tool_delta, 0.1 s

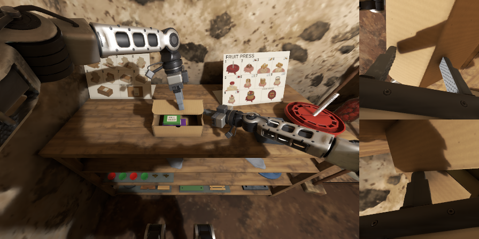R 118 386 442, -73 29 62, -65 0 -76, 0. L 6 290 392, 21 96 -16, 0 16 99, 73. Base. Head 0 45. Camera 1281, 0 71 71, 100 0 0

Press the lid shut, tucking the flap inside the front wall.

R511501502500503500501 L501506501503500499496 B500500500
